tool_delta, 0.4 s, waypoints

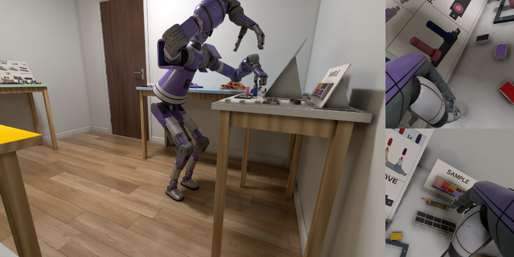R 242 -147 862, 0 100 0, 78 0 -62, 96, tips 15 -12 123, 21 106 124, 4 106 125, -13 107 122. L 445 41 1242, 0 100 1, -40 -1 92, 3, tips 15 -33 124, 16 -58 125, 7 -44 72, -10 -40 63. Base. Camera 929, 1 26 97, 100 -2 0

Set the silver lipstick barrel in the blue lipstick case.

R500500500500500500500 L500500480501500500497t503478492i504521491m500500495r500500495 B499500500
